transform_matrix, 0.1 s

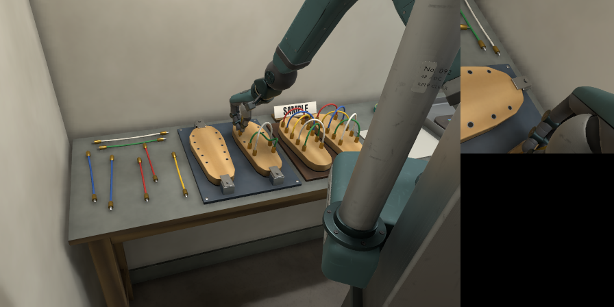R 390 445 61, 3 -2 -100, 58 81 0, 0, tips 15 38 125, 21 49 123, 4 51 122. Base. Camera -436 279 612, 77 18 -61, 27 -96 6
matrix: -0.812 0.583 0.026 0.390 0.582 0.813 -0.016 0.445 -0.031 0.002 -1.000 0.061; gripper: 0.000; thumb: 0.015 0.038 0.125; index: 0.021 0.049 0.123; middle: 0.004 0.051 0.122
base: 0.000 0.000 0.000

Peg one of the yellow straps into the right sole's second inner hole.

matrix: -0.813 0.582 0.024 0.389 0.582 0.813 -0.018 0.444 -0.030 -0.001 -1.000 0.056; thumb: 0.016 0.042 0.124; index: 0.020 0.049 0.123; middle: 0.005 0.050 0.122
